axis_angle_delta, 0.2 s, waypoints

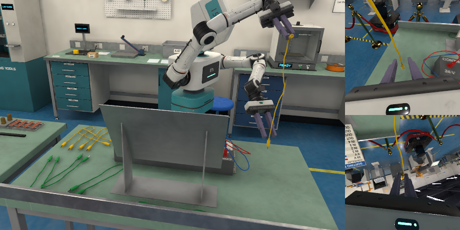R 587 -267 603, 61 -65 -45, 79 46 41, 12. L 571 -232 161, 57 -51 -64, -66 -75 0, 39. Base. Camera 832 -1416 725, -51 77 -39, 83 56 3

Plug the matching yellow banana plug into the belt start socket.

right position: 0.0 0.0 0.0; gripper: 0.0
left position: -0.4 0.2 -1.9; rotation: -0.94 -0.27 0.21 0.1
